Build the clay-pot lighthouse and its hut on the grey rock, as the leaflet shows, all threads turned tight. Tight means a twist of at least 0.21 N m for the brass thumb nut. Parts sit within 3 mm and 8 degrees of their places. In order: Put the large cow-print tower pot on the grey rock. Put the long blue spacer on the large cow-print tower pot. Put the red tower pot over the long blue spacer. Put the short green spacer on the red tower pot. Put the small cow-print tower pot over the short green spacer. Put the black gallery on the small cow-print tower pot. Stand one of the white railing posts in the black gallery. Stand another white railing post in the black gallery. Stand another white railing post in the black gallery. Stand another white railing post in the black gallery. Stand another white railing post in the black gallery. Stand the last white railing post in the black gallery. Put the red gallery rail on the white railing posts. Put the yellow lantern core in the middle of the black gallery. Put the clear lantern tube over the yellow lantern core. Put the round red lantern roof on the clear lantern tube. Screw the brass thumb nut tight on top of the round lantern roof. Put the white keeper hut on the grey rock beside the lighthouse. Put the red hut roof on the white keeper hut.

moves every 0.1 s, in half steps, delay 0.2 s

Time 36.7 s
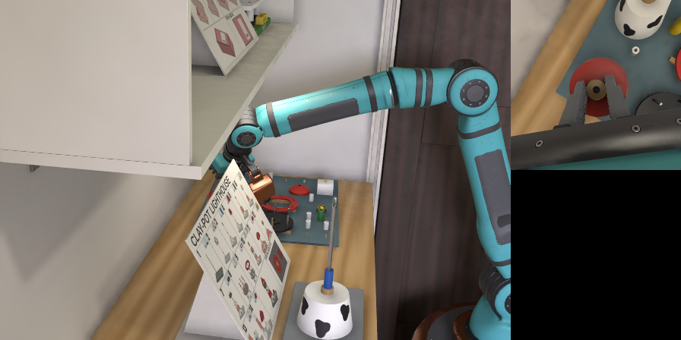C522 R482673642474590535581500559025

R610430433
R611436424
R608438418
R599434413
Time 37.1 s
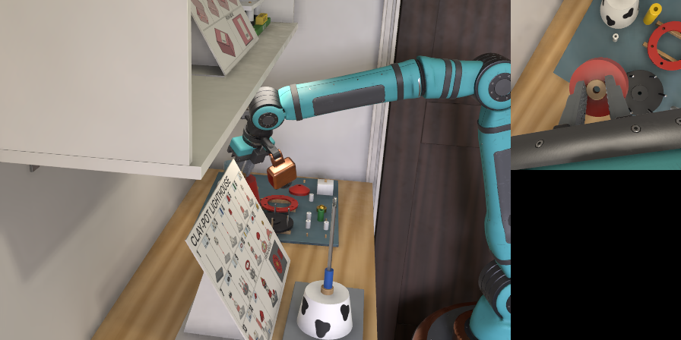C522 R496659634474590535581500559025

R591430407
R579422403
R570416400
R559410398
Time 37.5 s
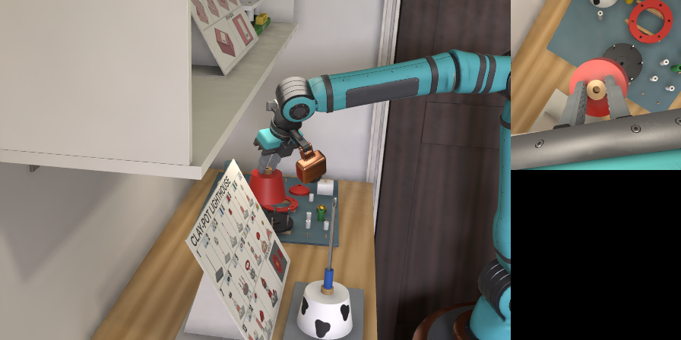C522 R512650620474590535581500559025

R549408394
R542404392
R536406389
R533408387
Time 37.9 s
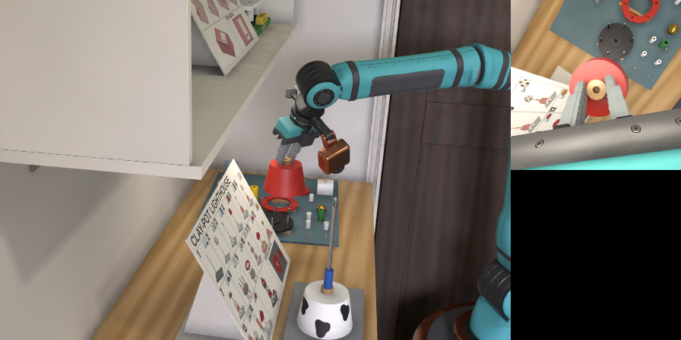C522 R522636604474590535581500559025

R530410385
R527412381
R526416378
R527424374
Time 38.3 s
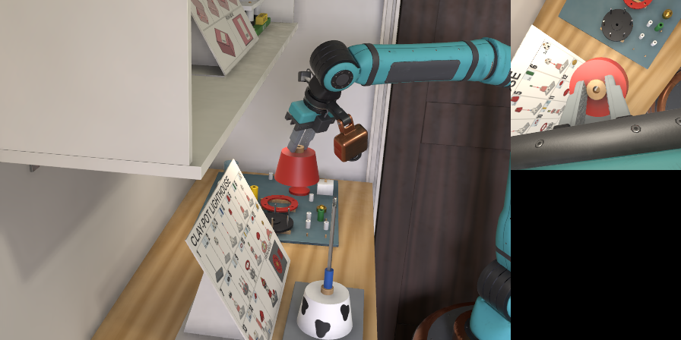C522 R527622586474590535581500559025

R527432369
R528438368
R530444364
R531454362
